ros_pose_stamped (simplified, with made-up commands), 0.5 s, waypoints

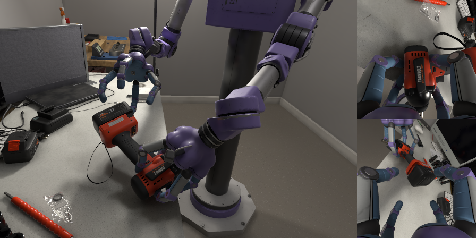R 593 -257 166, 79 28 -54, 31 -95 -4, 127, tips 0 -73 178, 73 0 178, 0 73 179, -74 0 178. L 754 -60 49, 12 -61 -78, 41 -69 60, 74, tips 0 53 178, 43 -10 175, 14 -40 172, -53 0 178. Camera 1173 144 466, -83 -31 -46, -39 92 7
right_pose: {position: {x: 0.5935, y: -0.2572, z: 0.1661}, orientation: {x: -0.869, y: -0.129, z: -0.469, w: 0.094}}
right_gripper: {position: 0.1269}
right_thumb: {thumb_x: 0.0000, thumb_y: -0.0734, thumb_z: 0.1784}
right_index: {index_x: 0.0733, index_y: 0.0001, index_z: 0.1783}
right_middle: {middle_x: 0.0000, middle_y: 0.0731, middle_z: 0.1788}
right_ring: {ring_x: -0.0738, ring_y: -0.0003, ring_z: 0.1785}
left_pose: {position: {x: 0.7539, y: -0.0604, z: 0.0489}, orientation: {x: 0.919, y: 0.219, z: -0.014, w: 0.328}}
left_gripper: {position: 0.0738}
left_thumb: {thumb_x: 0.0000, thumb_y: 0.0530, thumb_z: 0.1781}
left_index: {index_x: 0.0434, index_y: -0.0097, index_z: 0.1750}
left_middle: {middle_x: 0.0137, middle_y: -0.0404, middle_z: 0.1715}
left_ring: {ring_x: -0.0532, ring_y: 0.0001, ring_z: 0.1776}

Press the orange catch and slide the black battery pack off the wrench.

right_pose: {position: {x: 0.5930, y: -0.2571, z: 0.1665}, orientation: {x: -0.869, y: -0.129, z: -0.469, w: 0.094}}
right_gripper: {position: 0.1270}
right_thumb: {thumb_x: 0.0000, thumb_y: -0.0738, thumb_z: 0.1784}
right_index: {index_x: 0.0737, index_y: 0.0001, index_z: 0.1783}
right_middle: {middle_x: 0.0000, middle_y: 0.0735, middle_z: 0.1788}
right_ring: {ring_x: -0.0742, ring_y: -0.0003, ring_z: 0.1785}
left_pose: {position: {x: 0.7508, y: -0.0610, z: 0.0544}, orientation: {x: 0.910, y: 0.222, z: -0.028, w: 0.348}}
left_gripper: {position: 0.0589}
left_thumb: {thumb_x: 0.0000, thumb_y: 0.0223, thumb_z: 0.1646}
left_index: {index_x: 0.0101, index_y: 0.0006, index_z: 0.1595}
left_middle: {middle_x: -0.0003, middle_y: -0.0114, middle_z: 0.1605}
left_ring: {ring_x: -0.0120, ring_y: 0.0003, ring_z: 0.1597}
